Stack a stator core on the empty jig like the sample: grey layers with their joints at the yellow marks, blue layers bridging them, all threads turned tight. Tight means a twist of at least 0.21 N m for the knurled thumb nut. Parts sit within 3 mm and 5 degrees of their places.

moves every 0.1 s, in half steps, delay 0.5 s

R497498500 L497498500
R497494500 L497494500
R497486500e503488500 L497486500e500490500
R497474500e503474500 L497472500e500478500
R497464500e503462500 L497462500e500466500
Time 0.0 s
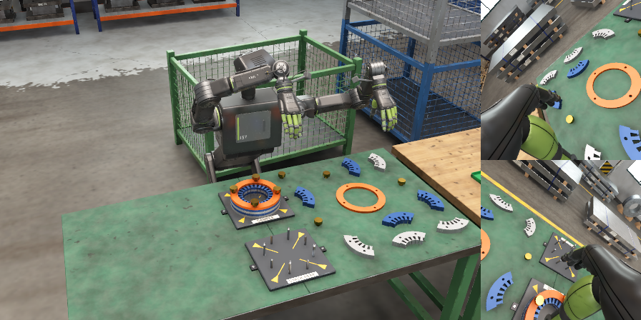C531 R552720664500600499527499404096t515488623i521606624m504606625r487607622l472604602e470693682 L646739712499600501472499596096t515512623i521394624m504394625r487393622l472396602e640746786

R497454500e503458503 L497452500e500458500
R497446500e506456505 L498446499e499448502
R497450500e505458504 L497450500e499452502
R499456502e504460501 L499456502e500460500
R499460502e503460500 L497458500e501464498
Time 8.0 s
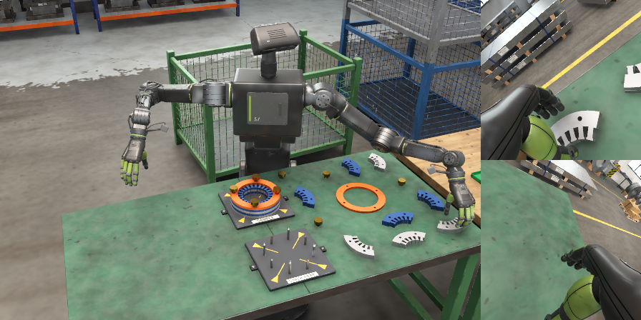C531 R404761646500600499476500403096t515488623i521606624m504606625r487607622l472604602e403720746 L701790615492600496472501596058t515490624i521417625m504417625r488416622l473418611e650751694

L498496499
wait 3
L506512500499498502500
L513524498497496503500
L508526497
L503520497
L500516500
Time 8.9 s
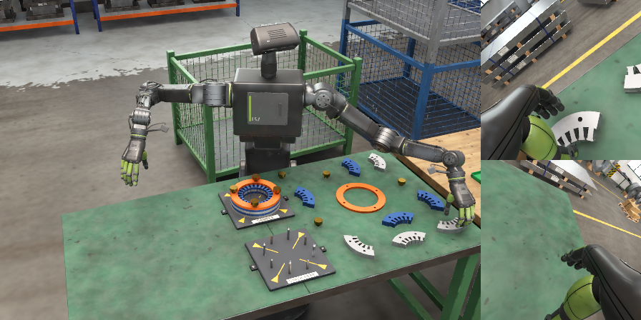C531 R404761646500600500476500403096t515488623i521606624m504606625r487607622l472604602e403720746 L701789615492600496471501596058t515490624i521417625m504417625r488416622l473418611e650751694

L499508502
L497502500
hold
hold
L500498500t500494500i500506500m500506500r500506500l499497498
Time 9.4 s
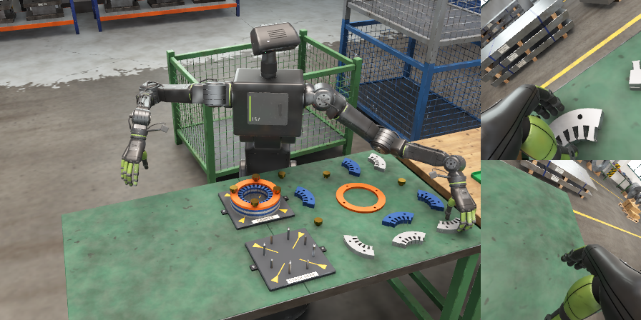C531 R404761646500600500476500403096t515488623i521606624m504606625r487607622l472604602e403720746 L703795614491599495470502595058t515490624i521417625m504417625r488416622l473418611e649752692

Lt500488500i500512500m500512500r500512500l499504498
Lt500488500i500512500m500512500r500512500
Lt500489500i500502500m500505500r500512500l499504498
Lt500492498i500503499m500500499r500503500l500505499
Lt501483496i500507498m500502498r500502499l500505500
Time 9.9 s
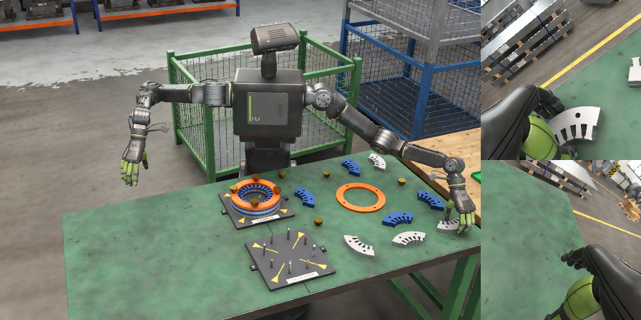C531 R404761646500600499476500403096t515488623i521606624m504606625r487607622l472604602e403720746 L703796614491599495470502595058t515489624i521417625m504417625r488416622l473418611e649752692

L500496500t501476494i500512498m500505498
L500480500t500478495r500503499
L494464498t500477495i500514498m500508499l500502500
L469452487
L440450477
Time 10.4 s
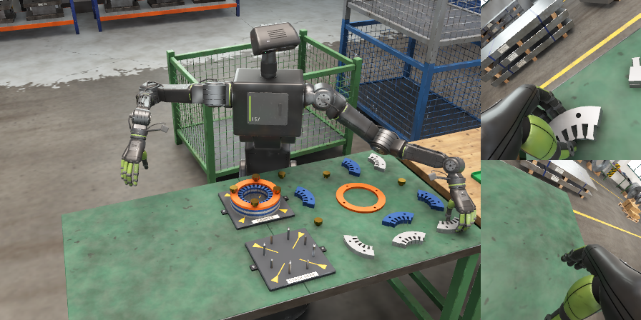C531 R404761646500600499476500403096t515488623i521606624m504606625r487607622l472604602e403720746 L703796614491599495470502595043t516482624i521424625m504424625r487428622l473426609e649752692

L417462470i499513497
L404478464
L398486462
L399486460
L401486462
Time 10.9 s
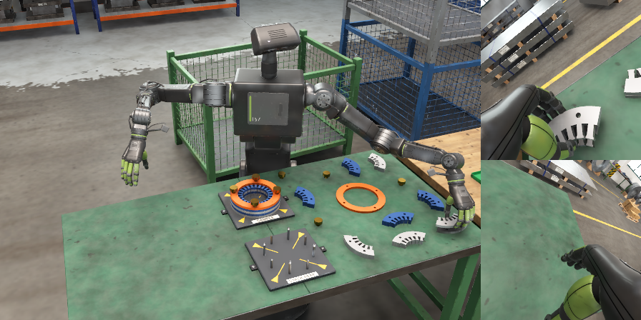C531 R404761646500600500476500403096t515488623i521606624m504606625r487607622l472604602e403720746 L697788612491599495470502595042t516482624i521425626m504425626r487428622l472429609e648753694

L400486463
L400488463
L401488462
L400486463
L400486463
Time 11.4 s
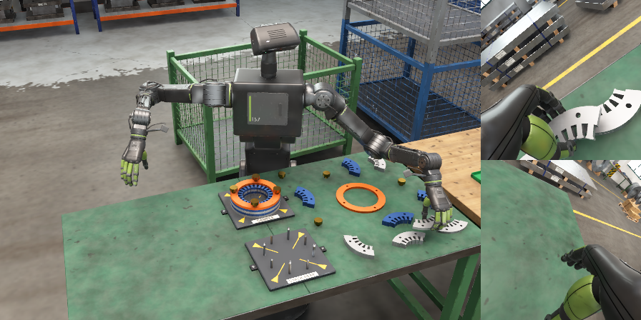C531 R404761646500600500476500403096t515488623i521606624m504606625r487607622l472604602e403720746 L670785602491600496470501595042t516482624i521425625m504425626r487428622l472429609e643760694

L401486462
L400486463
L401486465t499476495
L401488465
L401488465498500499500
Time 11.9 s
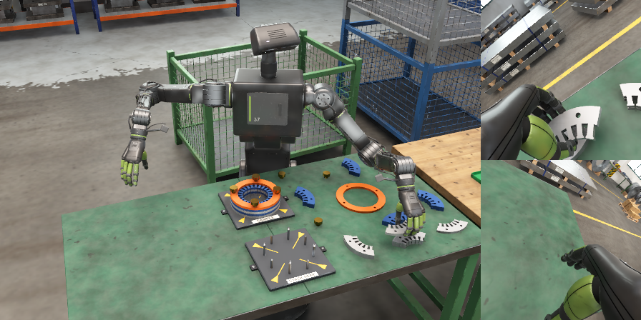C531 R404761646500600500476500403096t515488623i521606624m504606625r487607622l472604602e403720746 L645783592491600496469501595042t516482624i521425625m504425626r487428622l472429609e637764688

L401486465
L401486465
L401488465
L403488466
L403486466
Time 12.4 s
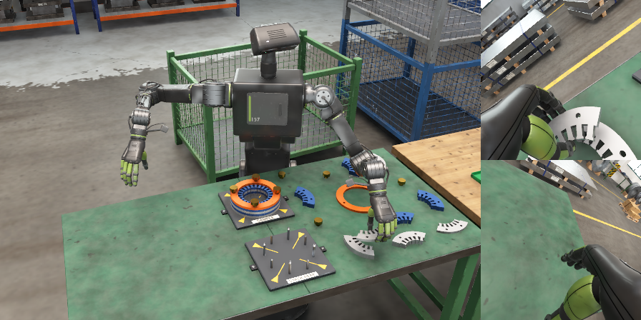C531 R404761646500600500476500403096t515488623i521606624m504606625r487607622l472604602e403720746 L614781581491600496469501595042t515482625i521425625m504425626r487428622l472429609e623768672

L403486466
L403486466
L403486466498500499500e446472456
L404488467e465458451
L408488468e474448451
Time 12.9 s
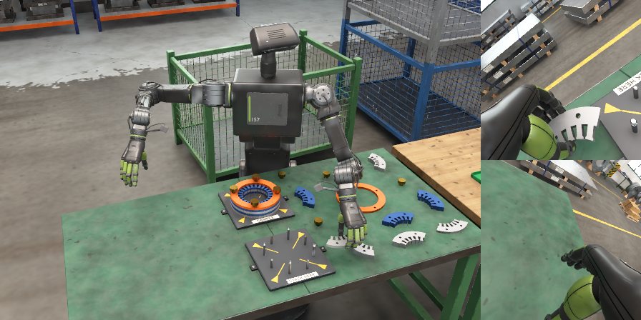C531 R403761646500600500476500403096t515488623i521606624m504606625r487607622l472604602e403720746 L587779570491600496469501595042t515482625i521425625m504425626r487428622l472429609e607766658

L416490469e467450456
L440496477e463468473
L462504489499500502500e471486488
L484504497
hold
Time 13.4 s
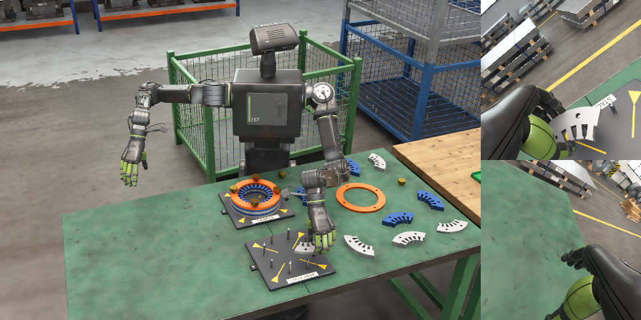C531 R403761646500600500476500403096t515488623i521606624m504606625r487607622l472604602e403720746 L562777561492600496469501595042t514482625i521425625m504425626r487428622l472429609e595760648

Lt501476494m501507498
hold
hold
hold
hold
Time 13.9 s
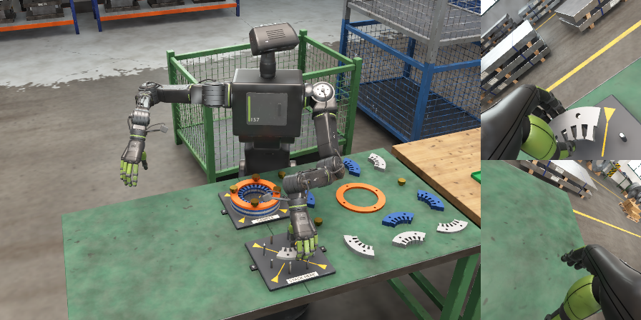C531 R403761646500600500476500403096t515488623i521606624m504606625r487607622l472604602e403720746 L549778556491600496469501595042t514482625i521425625m504425626r487428622l472429609e588753642

L505494504
hold
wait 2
L504502501502498501500
L507510501502496501500
L510514501502496501500
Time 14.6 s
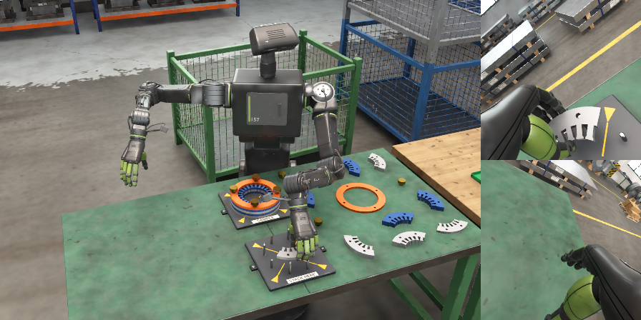C531 R403761646500600500476500403096t515488623i521606624m504606625r487607622l472604602e403720746 L549778556491600496469501595042t515482625i521425625m504425626r487428622l472429609e588753642

L510512501503496503500
L507504504
hold
hold
hold
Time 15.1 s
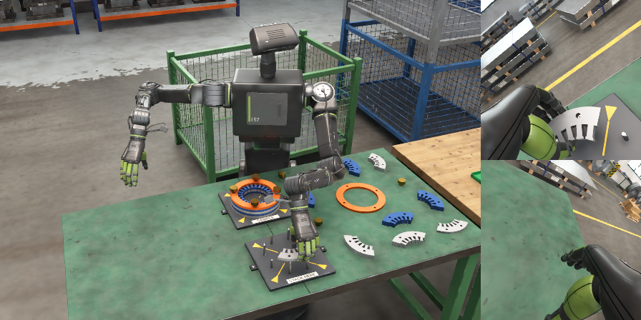C531 R403761646500600500476500403096t515488623i521606624m504606625r487607622l472604602e403720746 L550780556491600497467500594042t515482625i521425625m504425626r487428622l472429609e588753642

L503498500
L503500500
L502502501
L500504503t502476494r501503499
L502506501
L503506503
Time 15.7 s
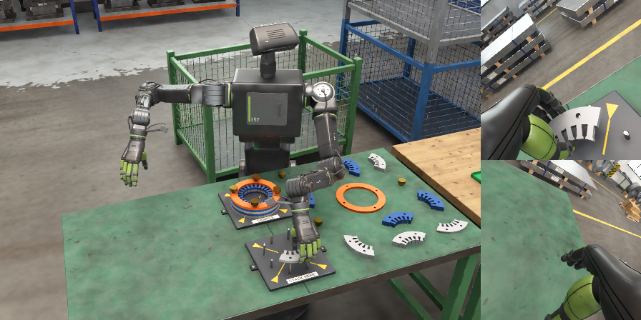C531 R403761646500600500476500403096t515488623i521606624m504606625r487607622l472604602e403720746 L551782556490599498465499594042t515482625i521425625m504425626r487428622l472429609e588754642

L503506503
L502506501
L502506501
L500508503
L502508501
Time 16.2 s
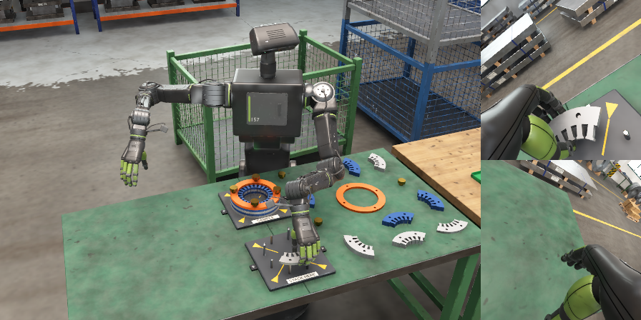C531 R403761646500600500476500403096t515488623i521606624m504606625r487607622l472604602e403720746 L551784556490599498466499594042t515482625i521425625m504425626r488428621l472429609e588755643

L502506501
L502506501
L502506501
L502506501r500502500
L502506501
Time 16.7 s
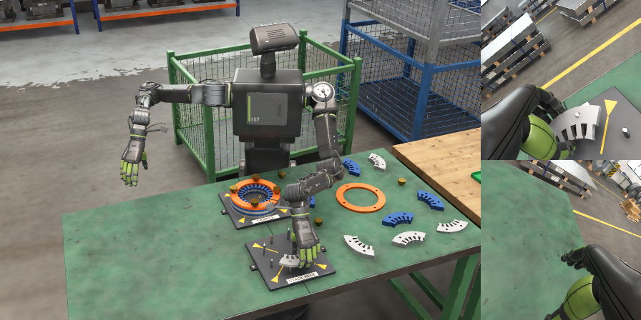C531 R403761646500600500476500403096t515488623i521606624m504606625r487607622l472604602e403720746 L551787556490599498465499594042t515482625i521425625m504425626r488428621l472429609e588756644

L502506501
L502506501
L502506501
L502508501
L502508501
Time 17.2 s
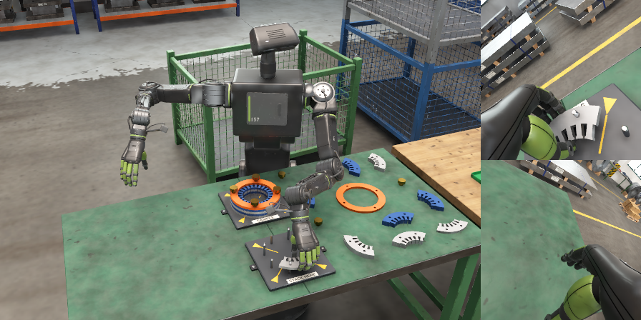C531 R403761646500600500476500403096t515488623i521606624m504606625r487607622l472604602e403720746 L551790556490599498465498594042t515482625i521425625m504425626r488428621l472429609e588756644

L502506501
L502504501
L502506501
L502506501
L502506501
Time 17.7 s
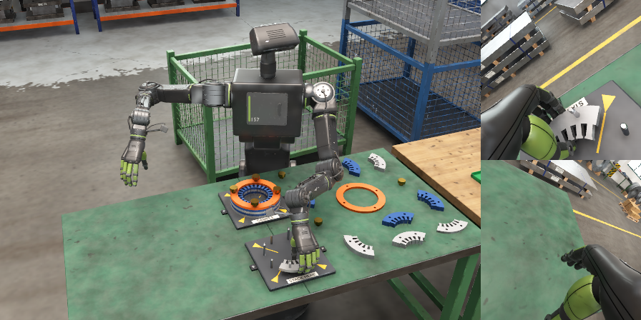C531 R403761646500600500476500403096t515488623i521606624m504606625r487607622l472604602e403720746 L551793556490599498465498594042t515482625i521425625m504425626r488428621l472429609e587757645

L502504501
hold
hold
L503500503t501482496i500509498m500505498r500502500
Lt500494499i500503499m500502499r500501500
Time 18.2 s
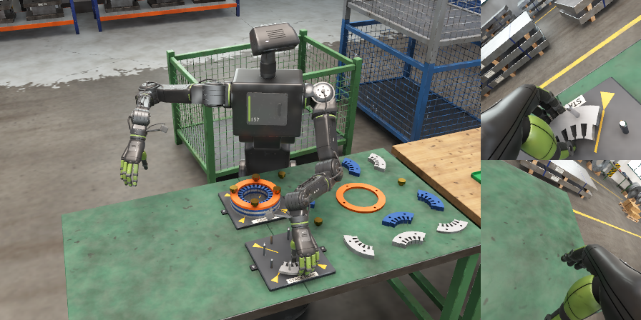C531 R403761646500600500476500403096t515488623i521606624m504606625r487607622l472604602e403720746 L551796556490599498465499594042t515482625i521425625m504425626r488428621l472429609e587758645

L503498503t500501500i500499500m500499500r500499500l500499500
Lt500503500i500497500m500497501r500497500l500496500
Lt500504500i500495500m500495501r500494500l500494500
L502498501t500508500i500491500m500490500r500490500l500488500
Lt500505500i500495500m500490500
Ll500493500
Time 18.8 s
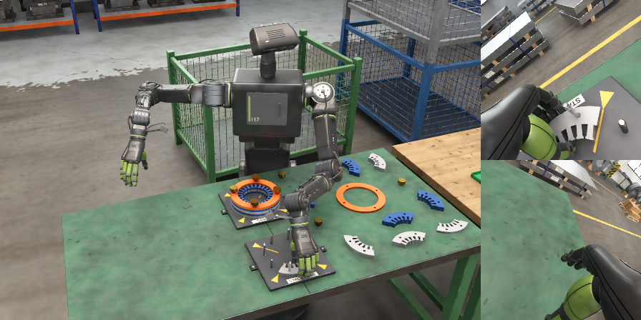C531 R403761646500600500476500403096t515488623i521606624m504606625r487607622l472604602e403720746 L551797556490599498465499594043t515483624i521425625m504425625r488428621l472429609e587758646

Lm500496500
Lt500499500m500498500
L503492503m500499500
L503470503m500501500
L504444501m500503500
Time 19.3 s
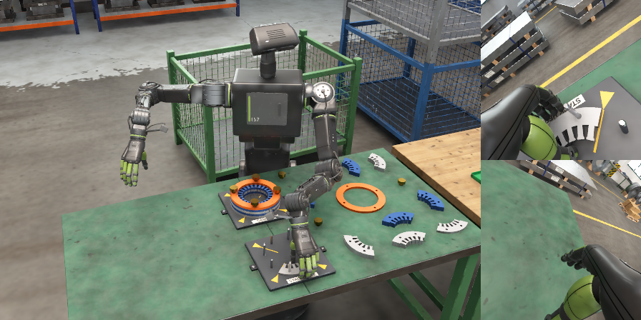C531 R403761646500600500476500403096t515488623i521606624m504606625r487607622l472604602e403720746 L551796556490599498465499594060t515491625i521417625m504415625r488417622l472416609e587758646

L512422505m500504500
L525414511r500499500
L551428523m500501500
L579452531500502500500t500501500i500499500r500499500e566504512
L595482537e580514527
L601504540m500499500r500499500l500499500
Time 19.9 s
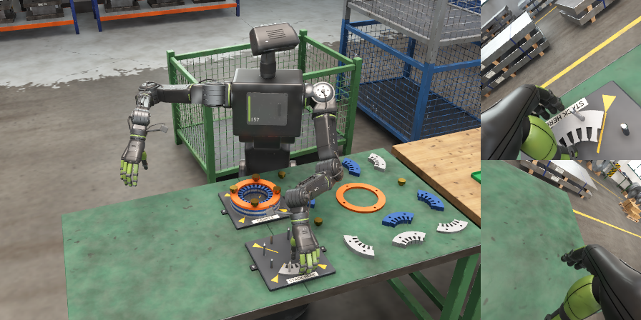C531 R403761646500600500476500403096t515488623i521606624m504606625r487607622l472604602e403720746 L552788556490599498465499594059t515490625i521417625m504414625r488417621l472414609e588756644

L599514541
L601514540t500501500i500499500
L602514541500502500500
L602514541t500501500r500499500
L602516541
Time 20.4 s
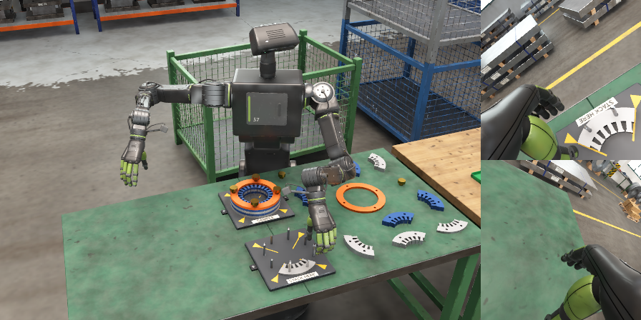C531 R403761646500600500476500403096t515488623i521606624m504606625r487607622l472604602e403720746 L570775564490599497466500594059t515490625i521416625m504416625r487416621l472414609e606758649

L602516541t500501500i500499500m500499500l500499500
L602514541
L602514541t500501500m500499500r500499500
L602516541498502499500
L604516542t500501500i500499500m500499500l501499500
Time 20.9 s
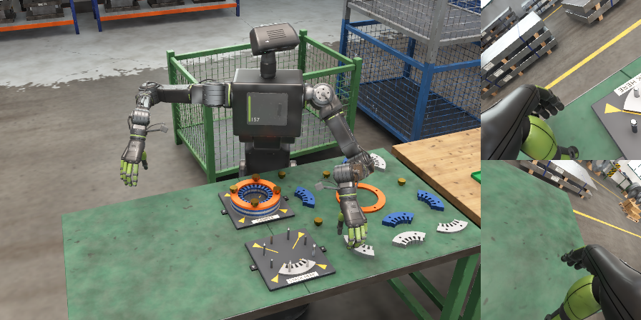C531 R403761646500600500476500403096t515488623i521606624m504606625r487607622l472604602e403720746 L598779575490599497468500595061t515491625i521415625m504415625r487415621l472413609e626761665

L604516542
L601516542t500501500r500499500
L598514540
L592514537
L569518528
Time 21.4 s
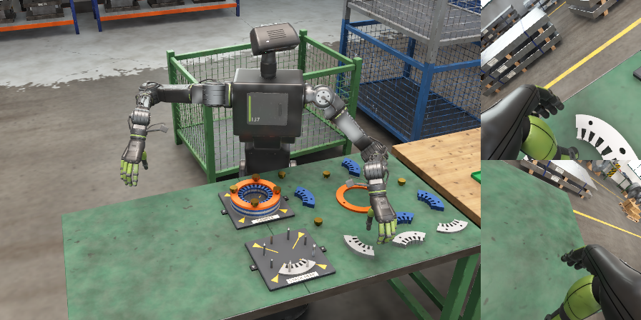C531 R403761646500600500476500403096t515488623i521606624m504606625r487607622l472604602e403720746 L626783586491600496469501595063t515492625i521414625m504414625r487414621l472412609e642757683

L541520517
L518512507501502498500
hold
hold
hold
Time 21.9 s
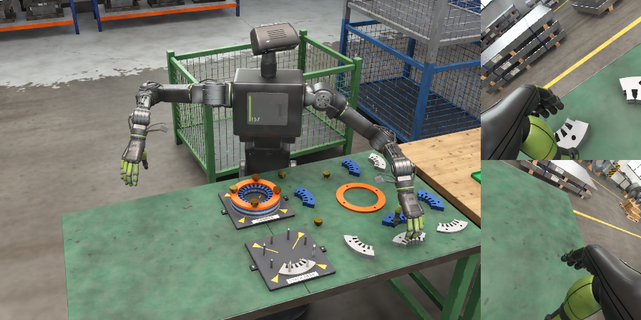C531 R404761646500600499476500403096t515488623i521606624m504606625r487607622l472604602e403720746 L652787597491600496469502595064t515493625i521414625m504414625r487413621l473411609e650752697

hold
hold
hold
L498500499
hold
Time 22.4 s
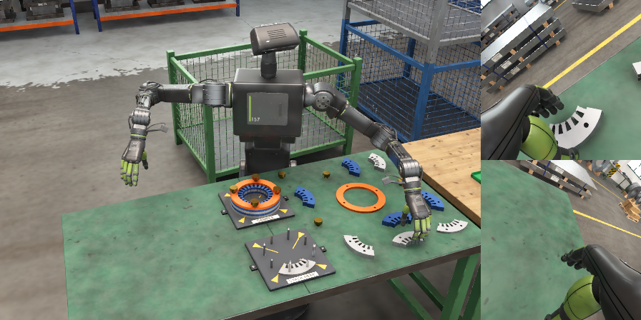C531 R404761646500600500476500403096t515488623i521606624m504606625r487607622l472604602e403720746 L655790598492600496470501595064t515493625i521414625m504414625r487413621l473411609e650751698

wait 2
L502512501499498502500
L506526502499496502500
L504528501
R500498500 L500524500
L497516500
L500510500
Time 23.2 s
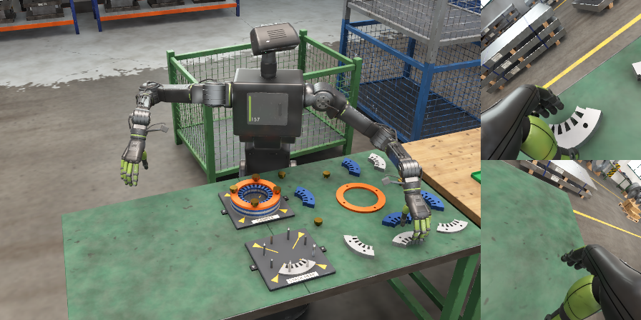C531 R404761646500600500476500403096t515488623i521606624m504606625r487607622l472604602e403720746 L655790598492600496470501595064t515493625i521414625m504414625r487413621l473411609e650752698

hold
hold
Lt500495500i500507500m500506500r500506500l500504500
Lt500489500i500513500m500512500r500512500l500510500
Lt500489500i500512500m500512500r500512500l500510500
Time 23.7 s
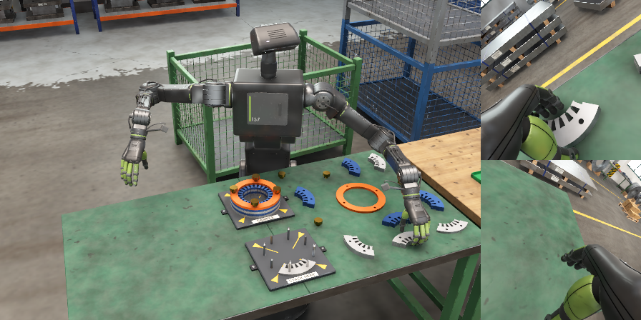C531 R404761646500600500476500403096t515488623i521606624m504606625r487607622l472604602e403720746 L655797598491599495468502595064t515493625i521414625m504414625r487413621l473411609e648755698

Lt500490500i500512500m500512500r500499500l499510500
Lt500501500i500503500m500505500r500501500l500507500
Lt500492499i500503499m500500499
Lt501481496i500507498m500501498
Lt501475495i500510498m500503498r500503499
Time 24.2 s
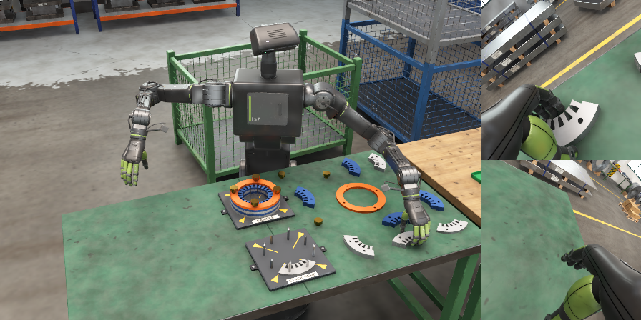C531 R404761646500600500476500403096t515488623i521606624m504606625r487607622l472604602e403720746 L656797598491599495468502595048t515486625i521423625m504422625r487420622l473419610e648755698

L500496500t501478496m500505499r500504499
L497482500t501477495i499515497m500508498l500503500
L490466499
L459462496499500502500
L422464496
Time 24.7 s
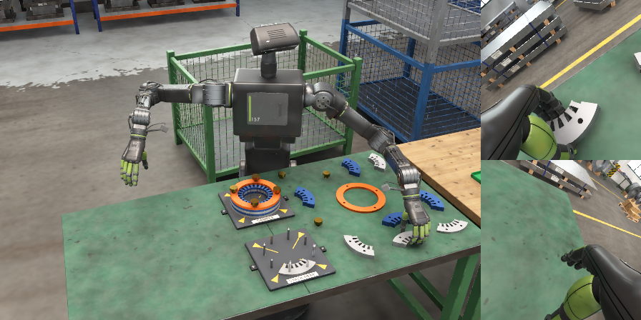C531 R404761646500600500476500403096t515488623i521606624m504606625r487607622l472604602e403720746 L656797598491600496468501595044t516484624i521425625m504425625r487421622l473427609e648755698

L400472496
L395476493
L393480495500502500500
L395478493
L395480493500502500500
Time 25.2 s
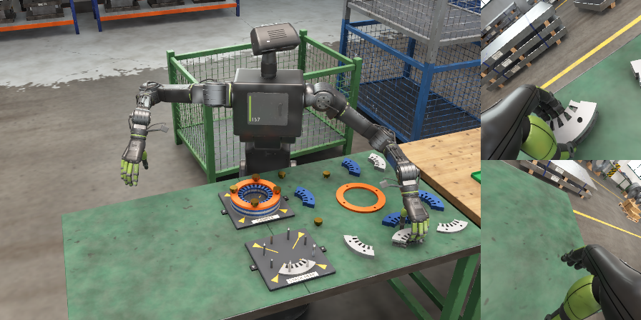C531 R404761646500600500476500403096t515488623i521606624m504606625r487607622l472604602e403720746 L649792597490599495468501595043t516484624i520425625m504426625r487422621l473430609e648755698

L393480495t499477495
L393480495500502500500
L393478495
L395478496500502500500e448516447
L395480496e444514446
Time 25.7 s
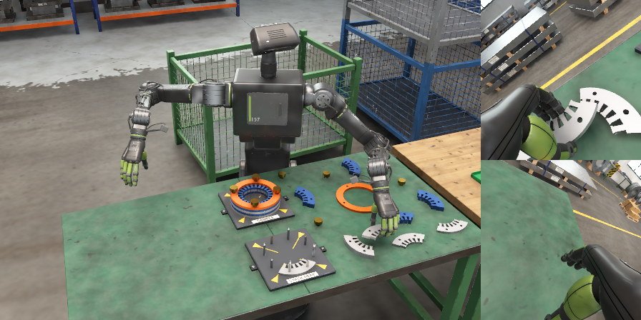C531 R404761646500600500476500403096t515488623i521606624m504606625r487607622l472604602e403720746 L620787596491599495469502595043t516484624i520426625m504426625r487422621l473430609e640761689

L395480496500502500500
L395480496
L398480496
L396480497500502500500
L396480497
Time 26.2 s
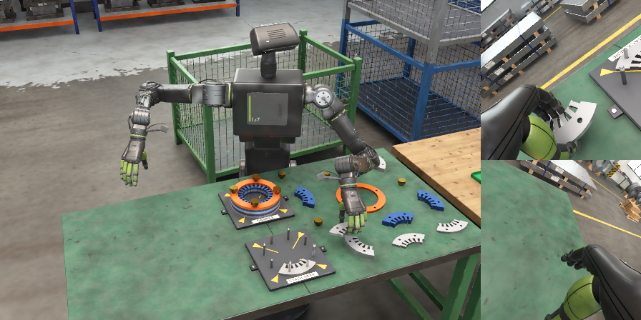C531 R403761646500600500476500403096t515488623i521606624m504606625r487607622l472604602e403720746 L591782594491600496470501595043t515484624i520426625m504426625r487422621l473430609e626767675

L398480496
L400482496e429486460
L409486498497502500500e450474457
L439504500e482476469
L473524501e503486487
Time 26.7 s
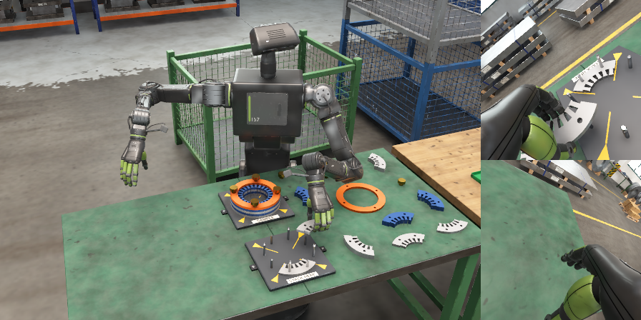C531 R403761646500600500476500403096t515488623i521606624m504606625r487607622l472604602e403720746 L562778593492600496471501596043t515484624i520426625m504426625r487422621l473430609e604769661

L496520502502500501500e508494497
hold
hold
hold
hold
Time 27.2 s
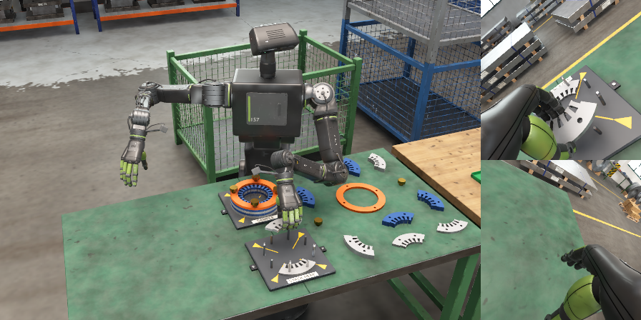C531 R403761646500600500476500403096t515488623i521606624m504606625r487607622l472604602e403720746 L539778591492600496471502596043t515484624i520426625m504426625r487422621l473430609e594765652

hold
L503494503
hold
hold
L503496503
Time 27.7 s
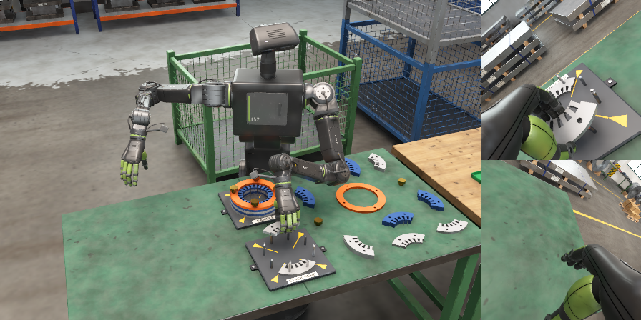C531 R403761646500600500476500403096t515488623i521606624m504606625r487607622l472604602e403720746 L538780591492600496471501596043t515484624i520426625m504426625r487422621l473430609e595764652

hold
hold
L502504501500496503500
L502512501499492504500
L502508501
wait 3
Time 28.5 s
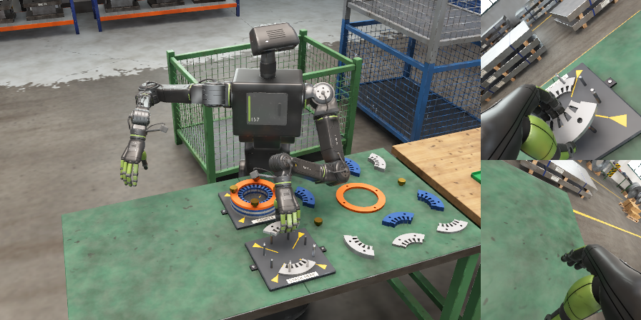C531 R403761646500600500476500403096t515488623i521606624m504606625r487607622l472604602e403720746 L539780592491600496470501595043t515484624i520426625m504426625r487422621l473430609e595765653

L502498501502500501500
L502502501
L502504501
L502506501
L502506501
L503506503
L503506503
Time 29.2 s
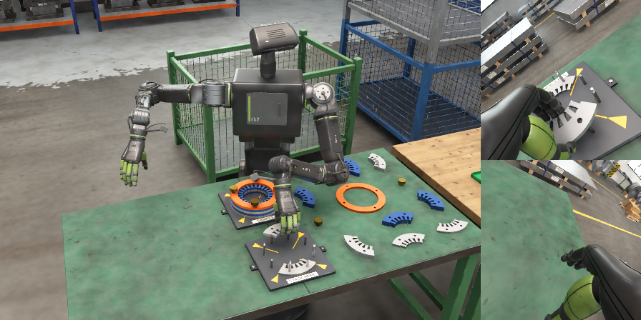C531 R403761646500600500476500403096t515488623i521606624m504606625r487607622l472604602e403720746 L538782591489599496468500595043t515484624i520426625m504426625r487422621l473430609e595766654

L502506501
L502506501
L500506503
L503506503
L503506503
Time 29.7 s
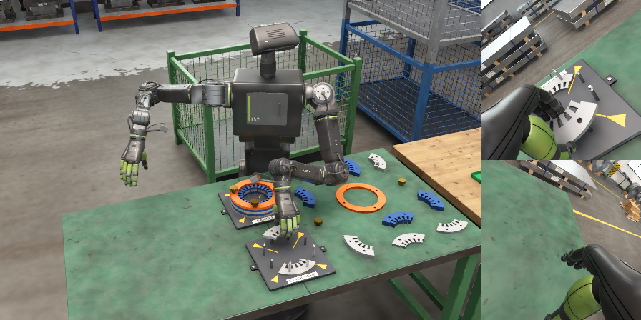C531 R403761646500600500476500403096t515488623i521606624m504606625r487607622l472604602e403720746 L538785591489599496468500595043t515484624i520426625m504426625r487422621l473430609e595766655

L502506501
L502506501
L502506501
L503506503
L503506503
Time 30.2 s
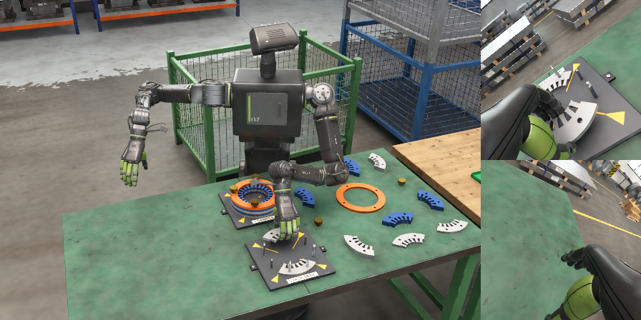C531 R403761646500600500476500403096t515488623i521606624m504606625r487607622l472604602e403720746 L538788591489599496468500595043t515484624i520426625m504426625r487422621l473430609e595768656

L502506501
L502506501
L502506501
L503506503
L503506503
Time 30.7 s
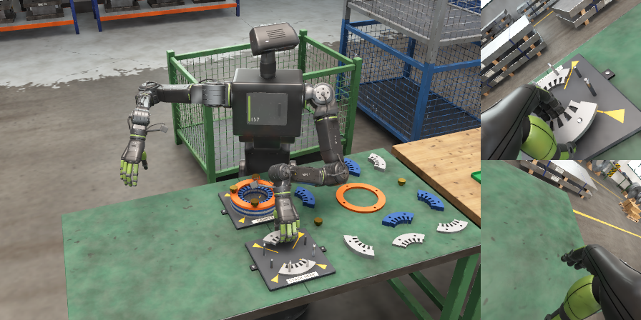C531 R403761646500600500476500403096t515488623i521606624m504606625r487607622l472604602e403720746 L538791591489599496468500595043t515484624i520426625m504426625r487422621l473430609e595769657

L502506501t499477495i501514497m500507499r500503500
L502506501
L502506501
L502506501
hold
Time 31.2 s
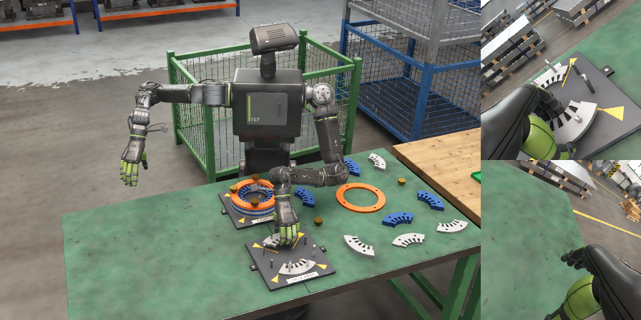C531 R403761646500600500476500403096t515488623i521606624m504606625r487607622l472604602e403720746 L538794592489599496468500595043t515484624i520426625m504426625r487422621l473430609e596769658

hold
L502500501t500482497i500510498m500505499r500503500
Lt500494500i500503500m500502500r500501500
Lt500501500i500499500m500499500r500499500l500499500
Lt500503500i500497500m500496500r500496500l500496500
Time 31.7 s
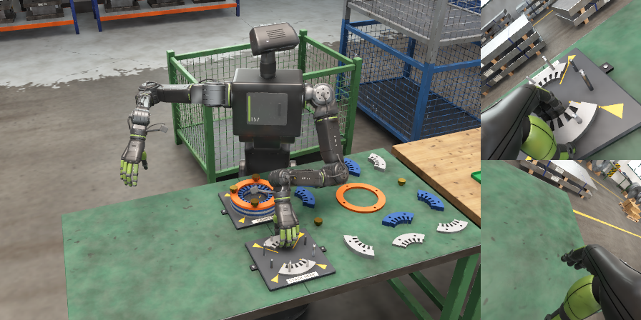C531 R403761646500600500476500403096t515488623i521606624m504606625r487607622l472604602e403720746 L538796591489599496468500595043t514484624i521426625m504426625r487421622l473430609e596770659

Lt500504500i500495500m500494500r500494500l500494500
Lt501510500i500488500m500485500r500491500l500482500
Lt501510500i500490500m500485500r500495500
Lt501506500m500487500
Lt500499500i500499500
